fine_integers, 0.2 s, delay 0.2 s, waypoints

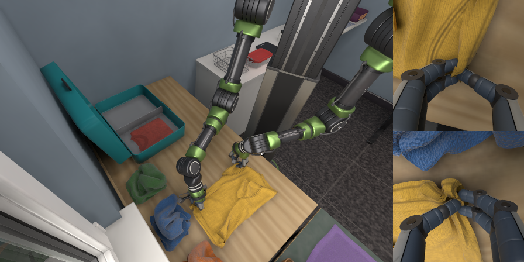R 590 -175 17, -2 -2 -100, -51 -86 2, 0, tips 0 -5 140, 12 9 144, -12 6 143. L 305 -78 17, 1 5 -100, -18 -98 -5, 0, tips 0 6 140, 12 -6 143, -12 -6 144. Base. Camera 909 -42 942, -58 -27 -77, -46 89 3
58963,-17537,1672,30092,-8340,-167,0,0,-459,13985,1152,860,14377,-1151,592,14310,30462,-7797,1684,-30808,2791,-46,0,0,576,13990,1152,-645,14338,-1152,-593,14364,0,0,0

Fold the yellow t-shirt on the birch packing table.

59039,-17487,1842,30094,-8351,-154,0,0,1541,12783,1152,-1155,13404,-1151,-1208,13414,30448,-7642,1898,-30802,2788,-43,0,0,-1524,12789,1152,1247,13449,-1152,1207,13364,-7,14,3
